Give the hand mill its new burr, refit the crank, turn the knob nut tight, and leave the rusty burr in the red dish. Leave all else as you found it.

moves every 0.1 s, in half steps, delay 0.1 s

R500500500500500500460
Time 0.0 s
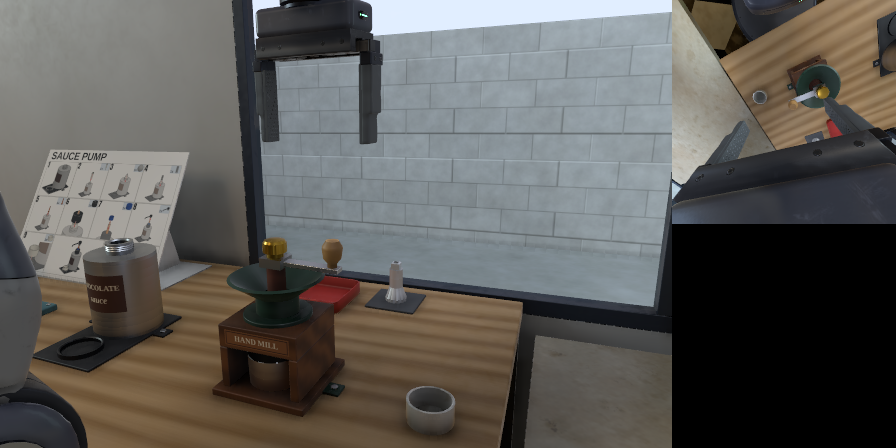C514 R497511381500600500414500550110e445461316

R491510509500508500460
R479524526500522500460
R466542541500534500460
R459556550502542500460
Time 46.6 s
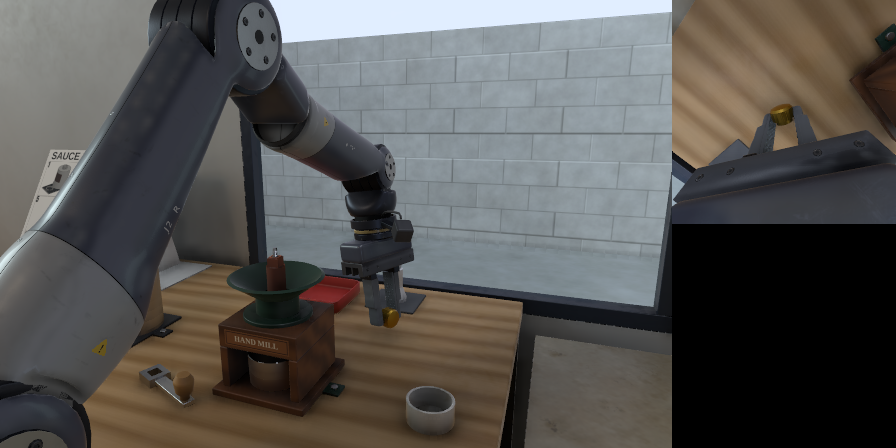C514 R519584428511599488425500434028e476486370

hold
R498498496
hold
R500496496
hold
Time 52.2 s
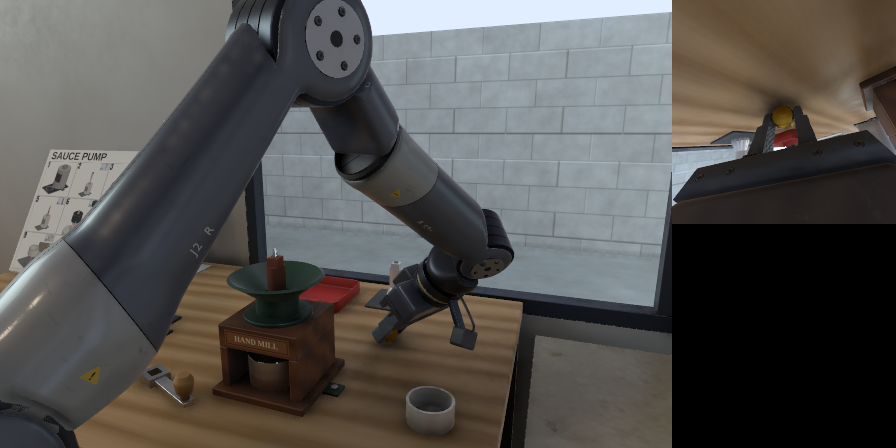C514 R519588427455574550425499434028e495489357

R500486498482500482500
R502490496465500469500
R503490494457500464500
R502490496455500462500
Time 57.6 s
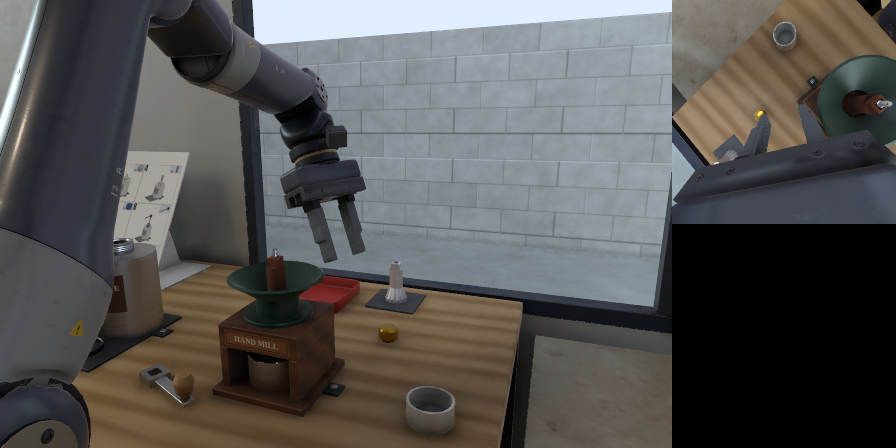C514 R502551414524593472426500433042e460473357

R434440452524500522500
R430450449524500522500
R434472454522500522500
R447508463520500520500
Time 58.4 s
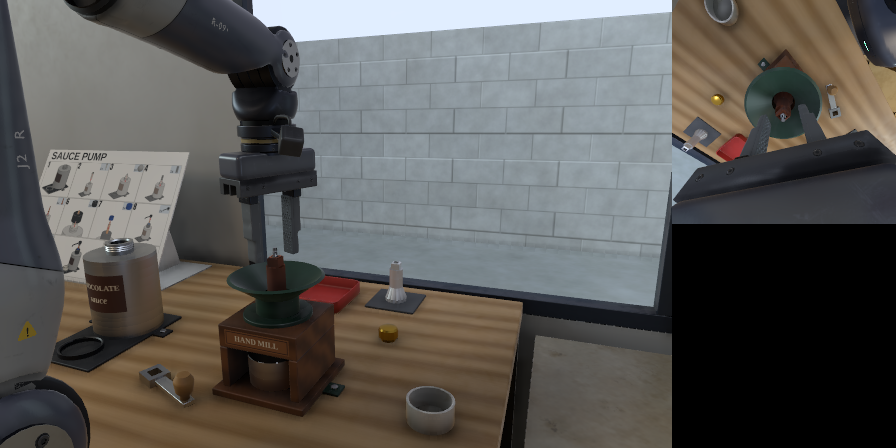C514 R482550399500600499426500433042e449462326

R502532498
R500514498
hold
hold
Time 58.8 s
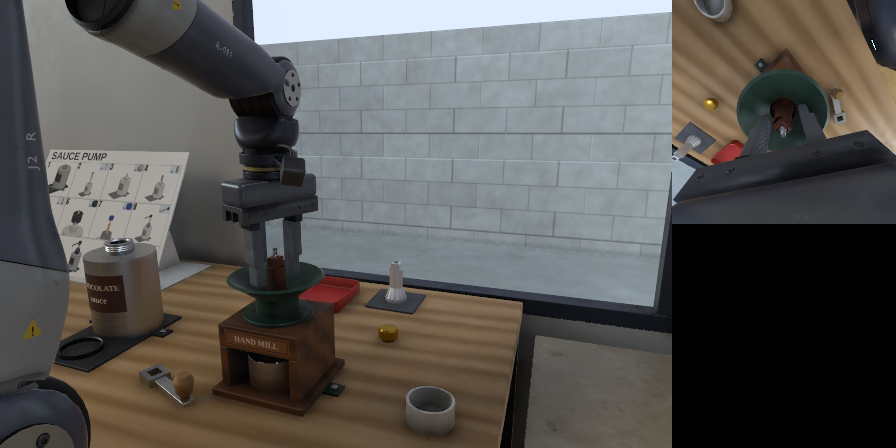C514 R482555399500600499426500433042e450462329

R502498498500500500469
hold
R500500500
hold
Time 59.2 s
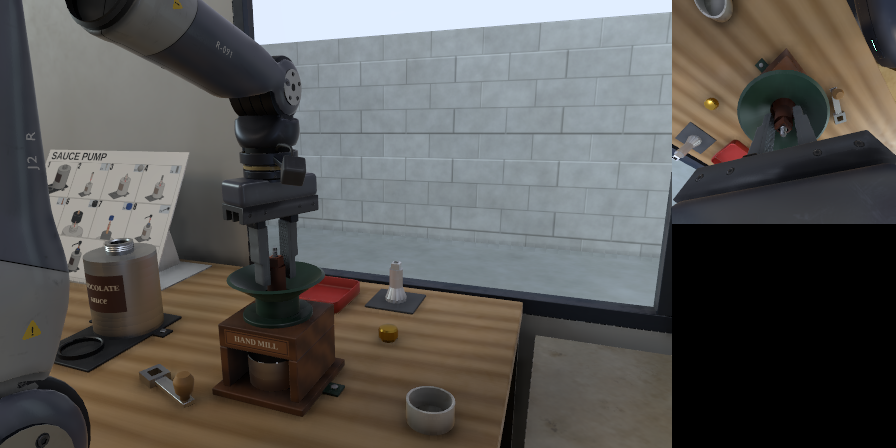C514 R482555399500600499426500433024e450462329

hold
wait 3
R500474498
R500448498
R498432498
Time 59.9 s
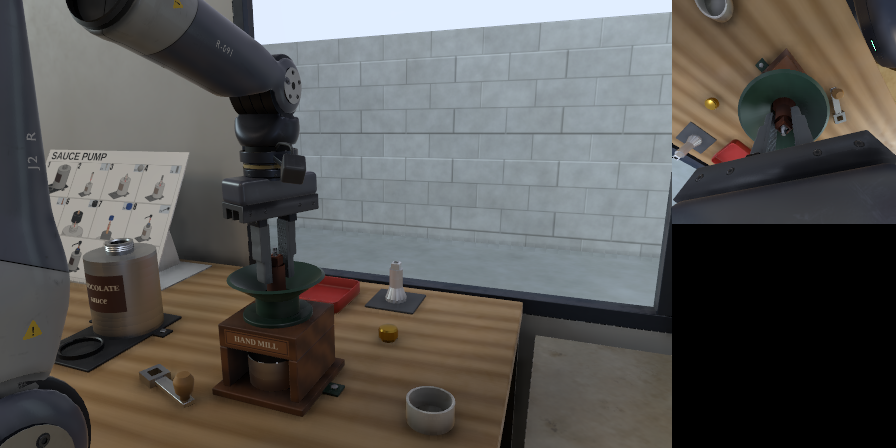C514 R482553399500600499426500433023e450462328

R498426498
R500424498
R500432504
R504454526
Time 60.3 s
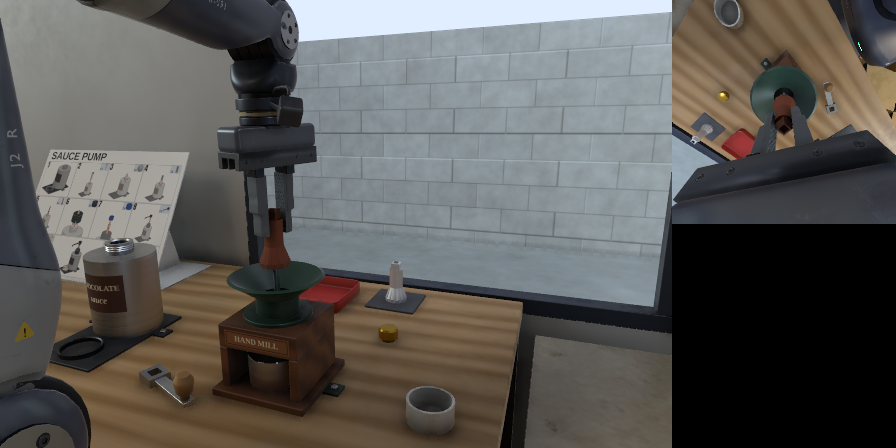C514 R482538399500600499426500433023e448461324

R509482553
R515508578
R516524590
R517536596
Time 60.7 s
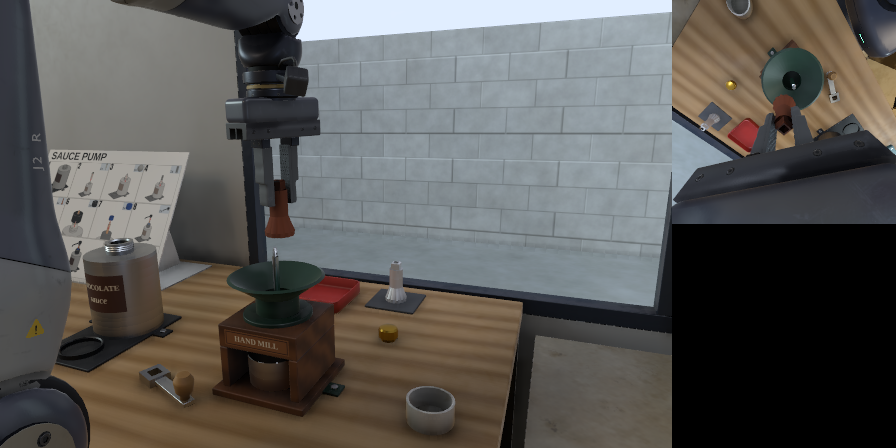C514 R483533410500600499426499433023e451463333

R515538596502500500500
R515542594
R516544592
R516546590
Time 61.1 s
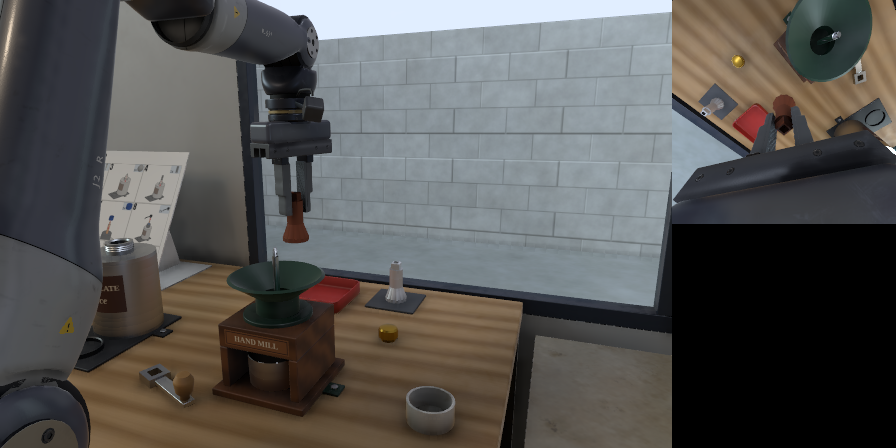C514 R486541431500600499426499433023e458470353

R516548590
R516552588
R514554584
R515560580
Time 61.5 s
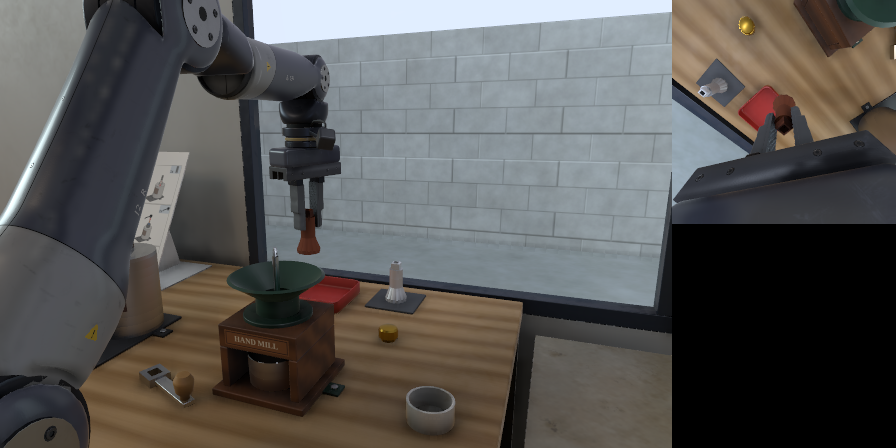C514 R489552451500600499426499433023e463483372

R513564574
R509560555
R505548533
R503526514
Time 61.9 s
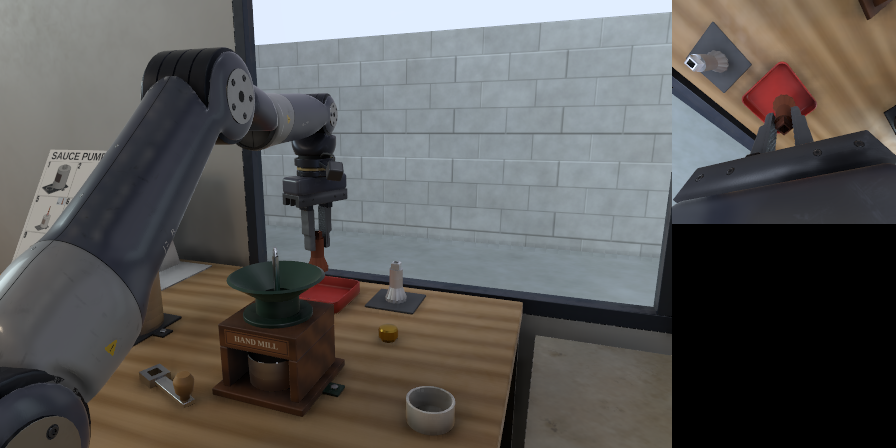C514 R492566467500600499426499433023e467500386

R502508502
R502498498
hold
R500502498
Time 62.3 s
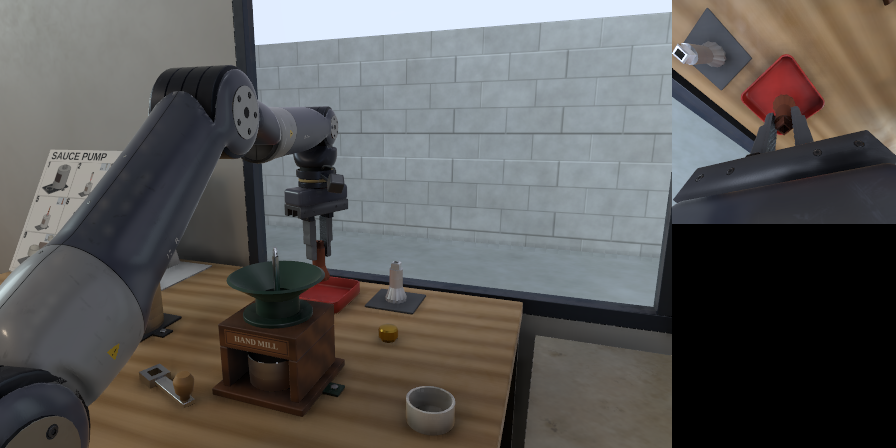C514 R492570469500600499426500433023e467503388

R500528498
R500552498
R500548498
R500526498
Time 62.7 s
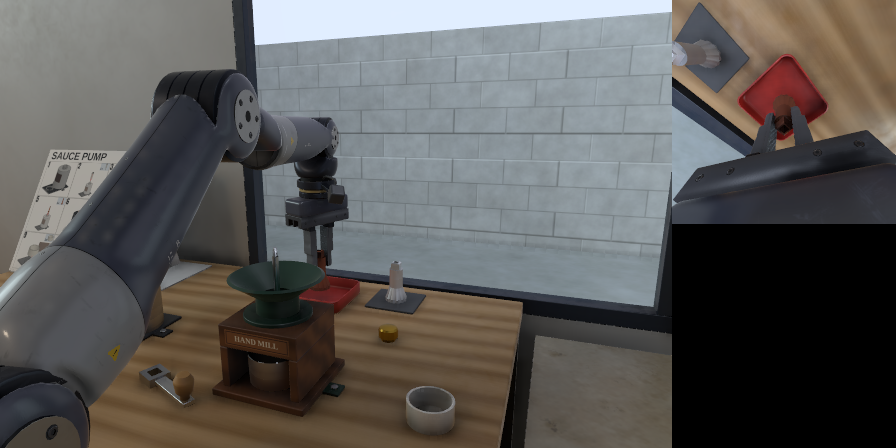C514 R492576469500600499426499433023e468504389

R500508498
R500502498
hold
hold
R500498498
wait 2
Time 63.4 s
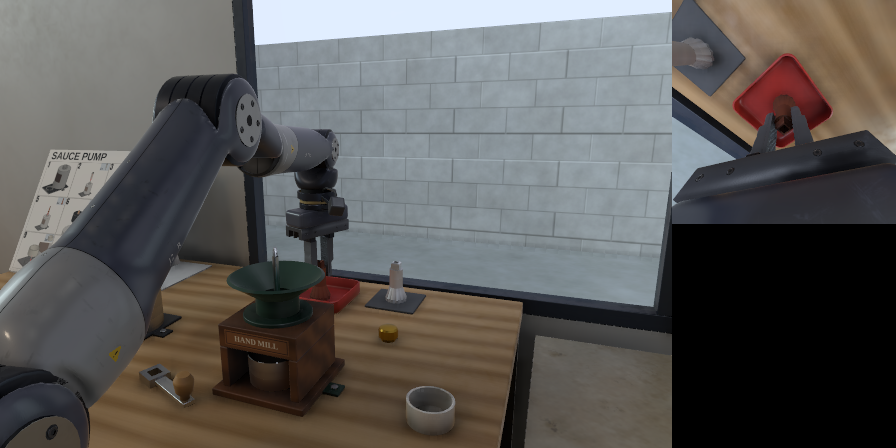C514 R492579469500600499426500433023e468505390

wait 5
R500498498500500500519
hold
hold
hold
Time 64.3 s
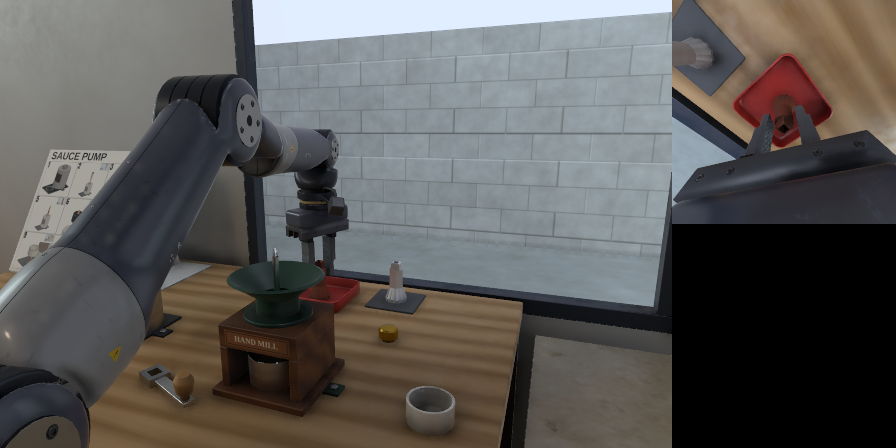C514 R492579469500600499426499433038e468505390

R500490498
R500458498
R506430497502506500500
R531436491506528499500
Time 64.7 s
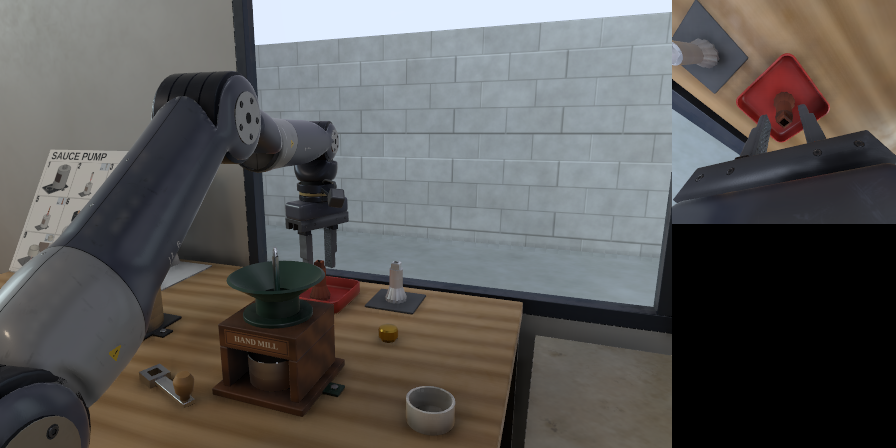C514 R492574469500600499426500433042e468504389

R559460487508552499500
R582472484512568501500
R594482483516574501500
R600490481516576503500
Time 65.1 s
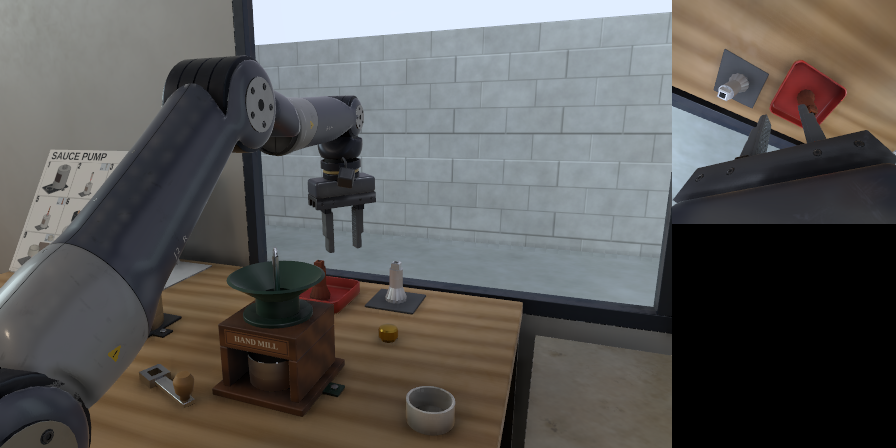C514 R506565467501600507405503469042e472501385

R594498483516572505500
R576508485514560505500
R553514489510544505500
R527510492506524503500
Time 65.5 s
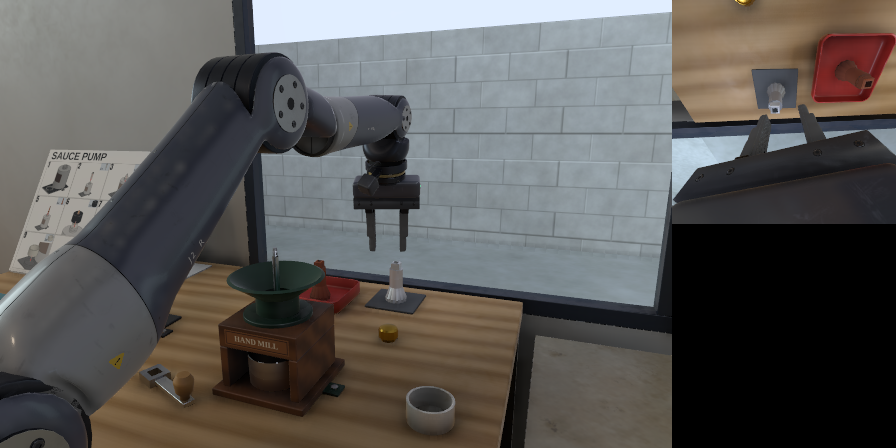C514 R525566464503599516402500518042e481501381

R508502497
hold
hold
hold
hold
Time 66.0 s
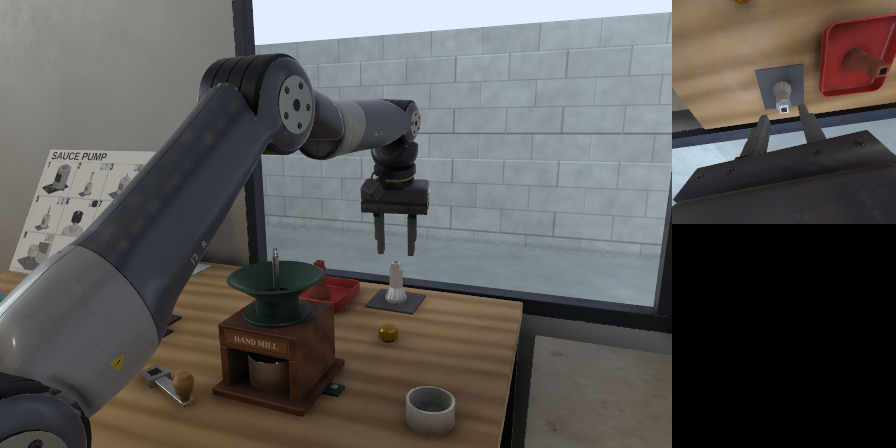C514 R527567463504598517403499524042e483501380

R498498498
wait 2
R498504500
R500528502
R502554504
R502558502
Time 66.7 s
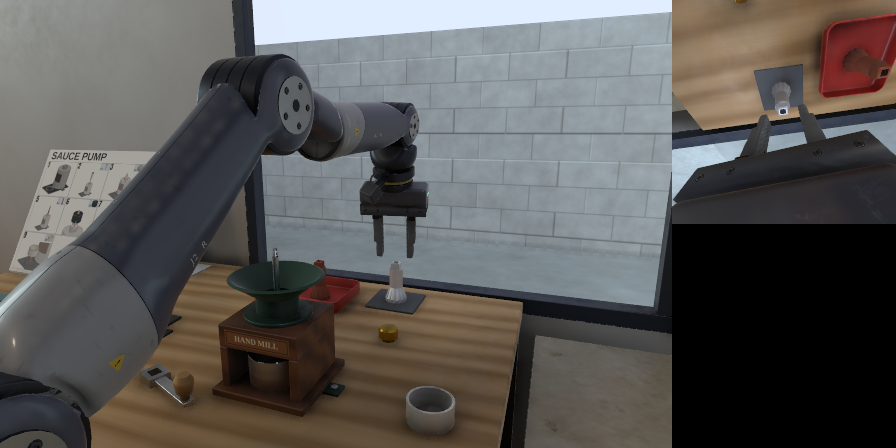C514 R527569464504598517403499524042e483501381

R500544502500500498500
R500520500
R500506498
hold
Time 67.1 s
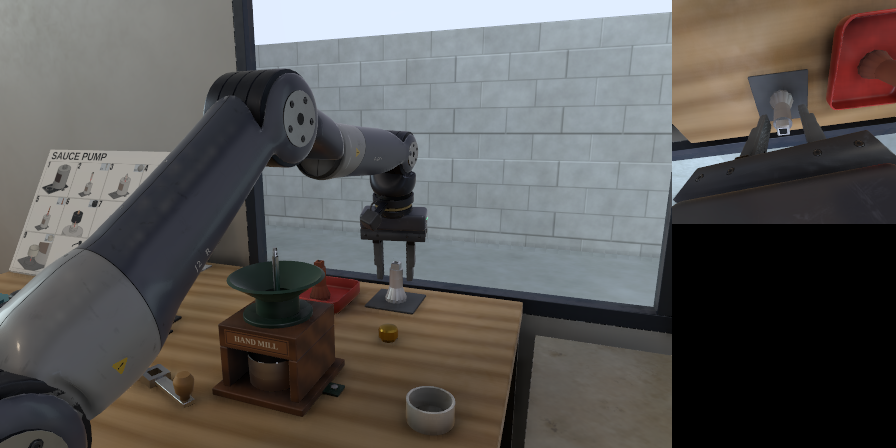C514 R527579465504598517403500524042e483504383

R500498498500500500470
hold
hold
hold
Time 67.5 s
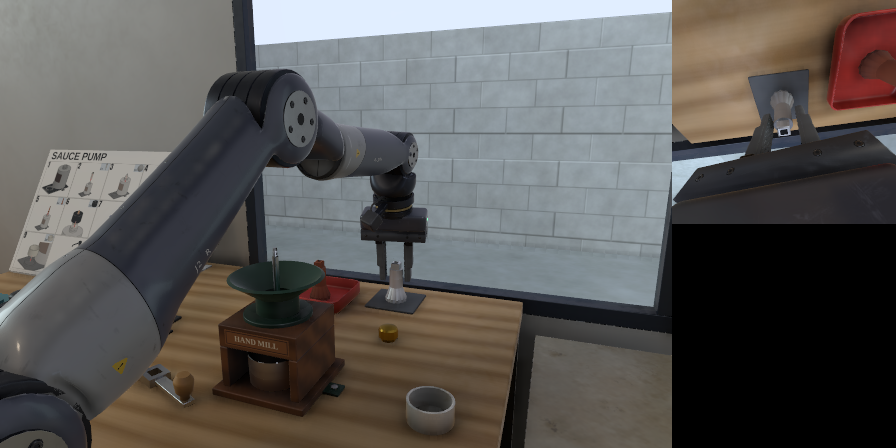C514 R527579465504598517403500524029e483504383

hold
hold
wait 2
R500486498
R496472496
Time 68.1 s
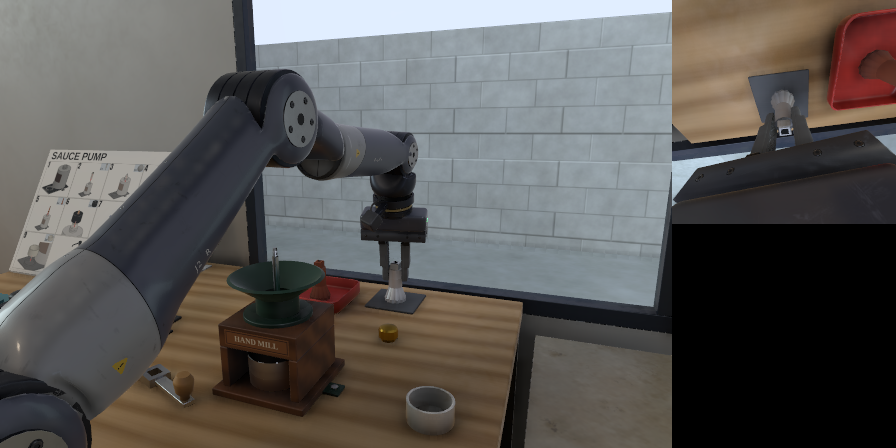C514 R527579465504599517403500524023e483504383

R486450479
R472434457
R461428442
R454432435
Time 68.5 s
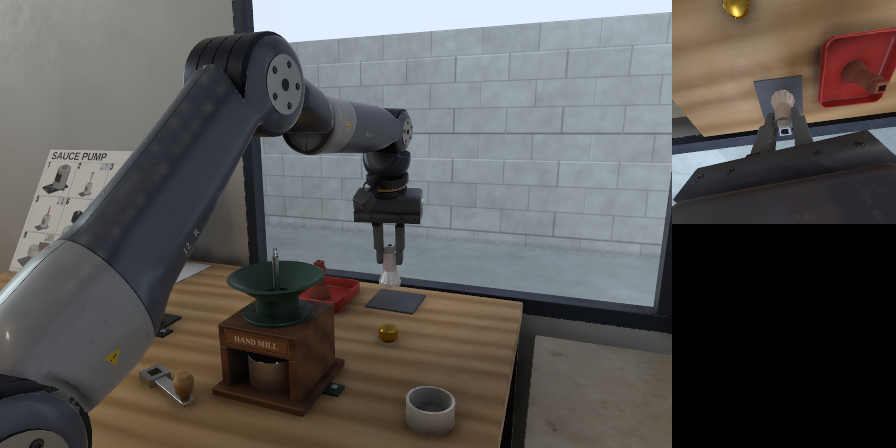C514 R523568459505598517403500524023e480496378

R450438431
R452440431498498502500
R451440427
R449444427500498500500
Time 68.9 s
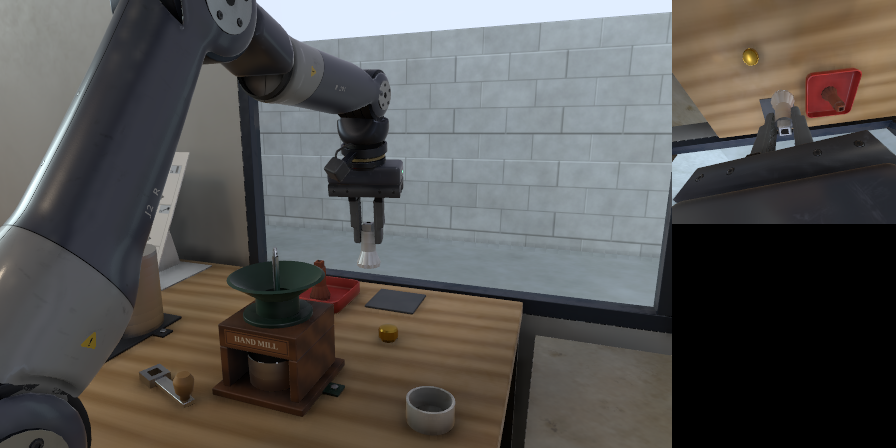C514 R513555444504598517403500524023e471480363

R449444427
R449446427
R449448427
R447448425498498500500
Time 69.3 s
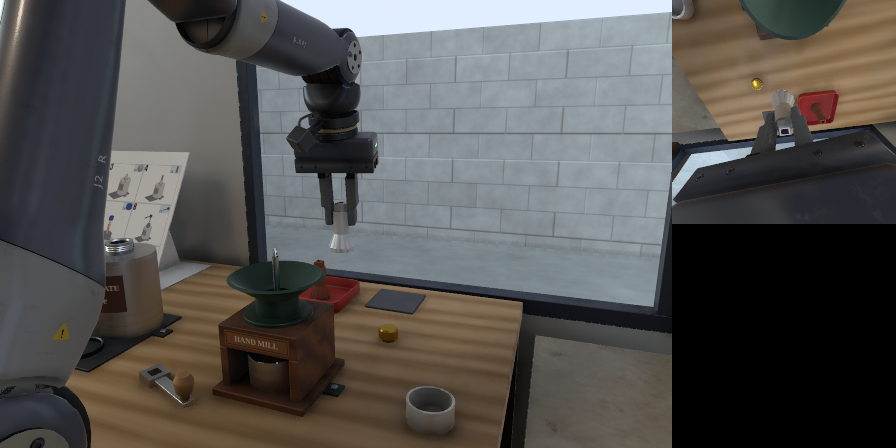C514 R501543428504598517403500523023e461468347

R447452425
R447454423
R447460423
R447470425500498502500
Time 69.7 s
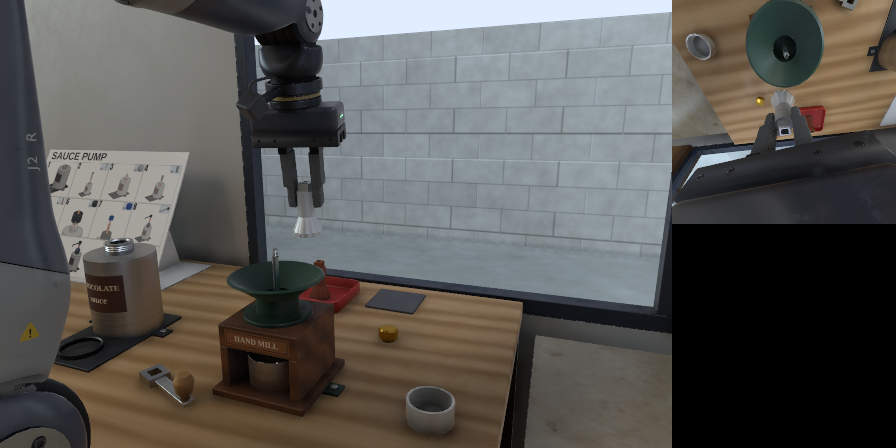C514 R490533411505598517403501522023e451462329

R457490440
R472510459
R486512481
R497502494
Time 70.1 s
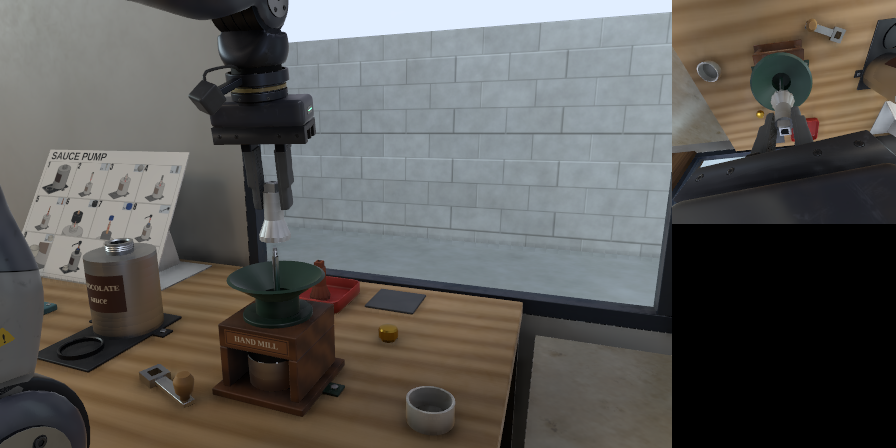C514 R482532400504598517402500521023e444461315

hold
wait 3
R502500500
hold
hold
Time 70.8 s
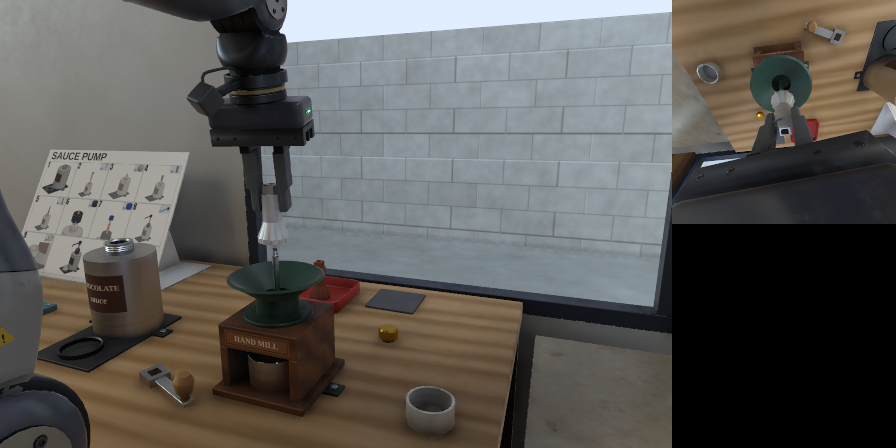C514 R482532400504598517402500521023e444461314

hold
R500504500
R500512500
R502518498498500500500
R502522498
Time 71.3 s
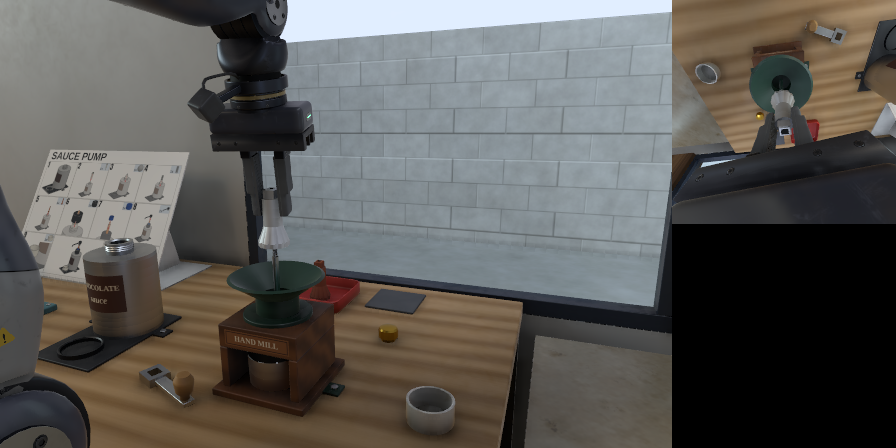C514 R482534400504599517402500521023e444461315

R500526500
R500532500
R500546498
R500556498
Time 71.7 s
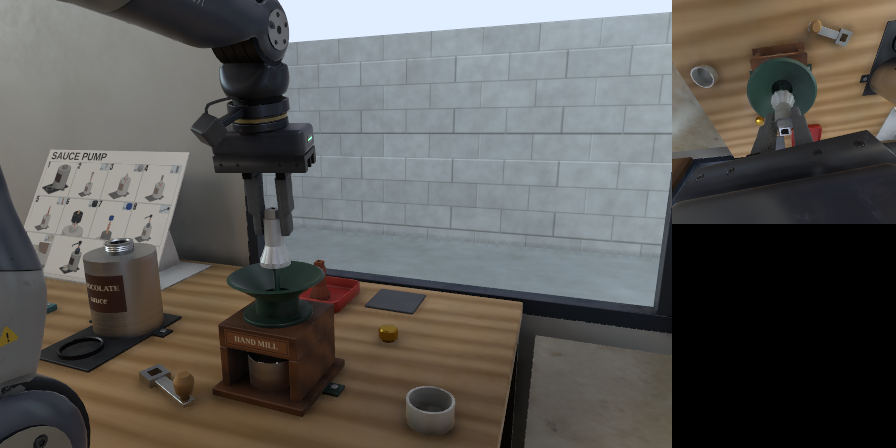C514 R482541400504599516402501521023e445461317

R500558500
R500554500
R500540498
R500524498
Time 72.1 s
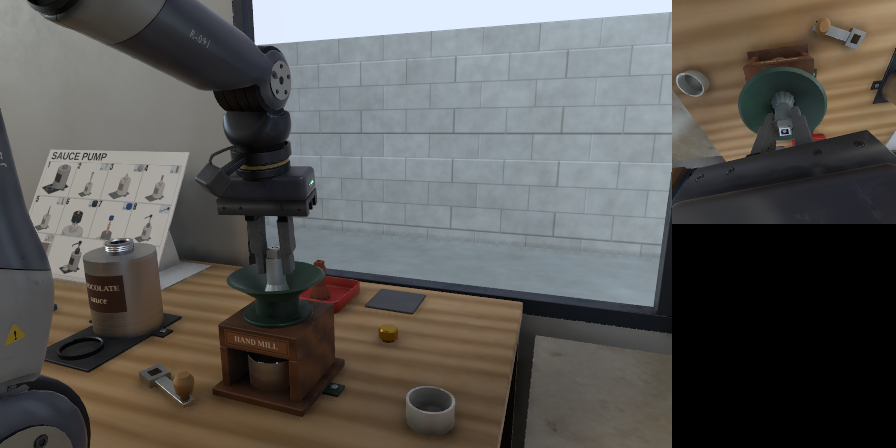C514 R482554400504599516402501521023e446461320

R500510498
hold
hold
R500500500500500500500
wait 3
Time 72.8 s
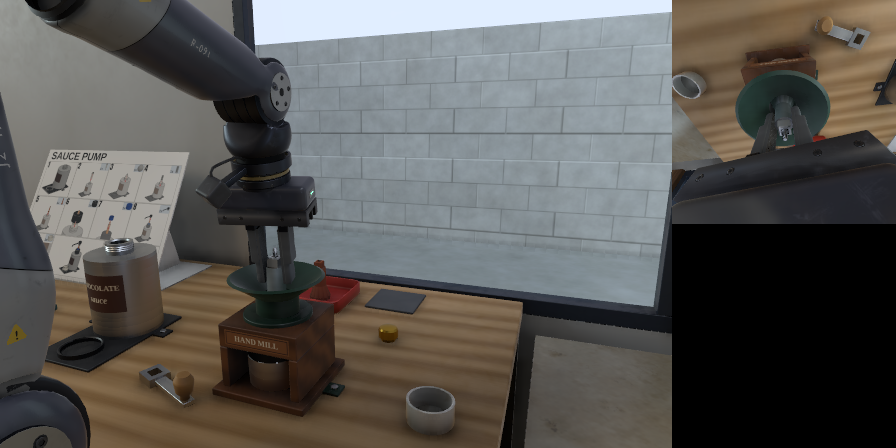C514 R482556400504599516402500521023e447461321

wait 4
R500500500500500500521
hold
hold
hold
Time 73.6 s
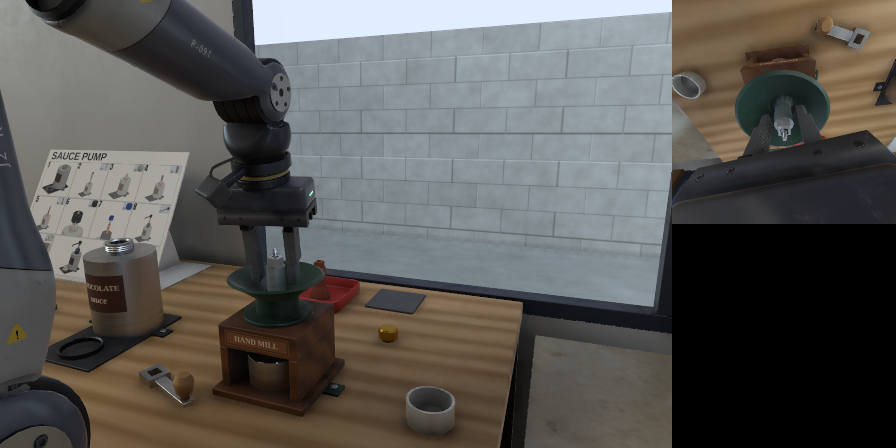C514 R482556400504599516402500521041e447461321

R502488498
R502448498
R494416497500496500500
R470426497496482498500
